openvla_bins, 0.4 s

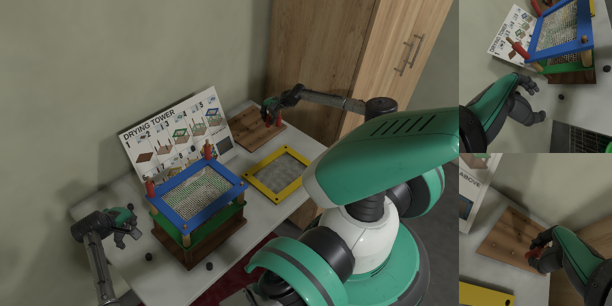R 163 -135 1594, -3 70 72, -61 -58 54, 14, tips 15 33 124, 24 61 125, 6 62 125, -10 40 59, -21 40 54. L -292 235 1089, -2 70 71, -18 70 -70, 46, tips 15 -16 124, 24 -77 125, 6 -77 125, -10 -40 65, -21 -39 59. Base. Camera 1139, 2 -70 -71

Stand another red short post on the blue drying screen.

99 153 64 126 119 118 0 128 128 128 128 128 128 128 128 128 128 129 127 128 129 127 128 128 128 128 128 128 123 128 128 128 128 128 128 128 128 128 128 128 128 128 128 128 128 128 128
